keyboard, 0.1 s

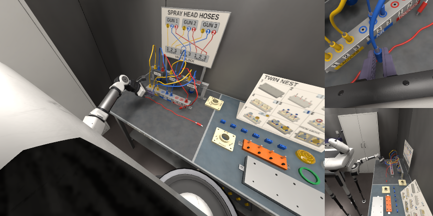R -74 497 579, 67 66 33, 45 -1 -89, 13. Base. Camera 595, 0 75 67, 100 0 0

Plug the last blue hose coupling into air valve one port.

> d4 r1 w9 i2 l3 x13
